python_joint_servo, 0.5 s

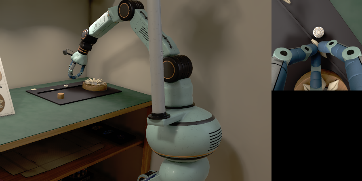R joints 4 36 78 22 40 51, 638 18 81, 29 22 -93, 37 -92 -10, 5, tips 0 -7 145, 11 4 146, -11 4 146. Torso joints 188. Base. Camera -804 1252 518, 60 -76 -25, -77 -63 9
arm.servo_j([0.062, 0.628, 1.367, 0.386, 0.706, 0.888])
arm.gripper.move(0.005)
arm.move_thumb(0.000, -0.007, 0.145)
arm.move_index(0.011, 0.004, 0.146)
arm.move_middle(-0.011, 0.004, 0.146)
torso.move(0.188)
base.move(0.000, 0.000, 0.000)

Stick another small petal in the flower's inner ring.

arm.servo_j([0.141, 0.548, 1.492, 0.504, 0.692, -0.186])
arm.gripper.move(0.000)
arm.move_index(0.006, 0.003, 0.144)
arm.move_middle(-0.007, 0.003, 0.144)
